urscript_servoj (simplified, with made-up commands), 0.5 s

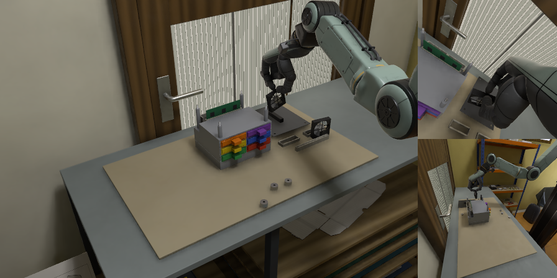R joints 2 29 80 10 -73 -14, 759 33 157, -1 1 -100, 98 22 0, 1, tips 22 41 129, 25 68 131, 8 54 76, -13 51 67. Torso joints 827. Base. Camera -179 491 654, 82 -22 -53, -29 -95 -6
servoj([0.0282, 0.5025, 1.3927, 0.1671, -1.2734, -0.2403])
rq_move(252)
set_thumb([0.022, 0.041, 0.129])
set_index([0.025, 0.068, 0.131])
set_middle([0.008, 0.054, 0.076])
set_ring([-0.013, 0.051, 0.067])
set_torso([0.827])
set_base([0.000, 0.000, 0.0000])

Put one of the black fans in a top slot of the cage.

servoj([-0.1280, 0.6503, 1.3138, 0.1064, -1.3261, -0.0708])
rq_move(254)
set_thumb([0.023, 0.048, 0.126])
set_index([0.026, 0.061, 0.128])
set_middle([0.008, 0.053, 0.076])
